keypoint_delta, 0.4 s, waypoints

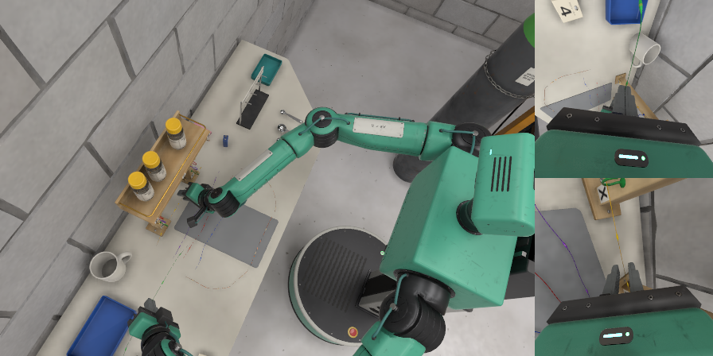R -172 1139 406, -66 68 32, -61 -74 29, 17. L -208 986 54, -34 74 59, -72 -60 34, 0. Base. Camera 2044, 9 92 39, 100 -9 0

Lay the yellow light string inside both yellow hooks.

R500500500497497501502504498 L500500500497497502503503499 B500500500
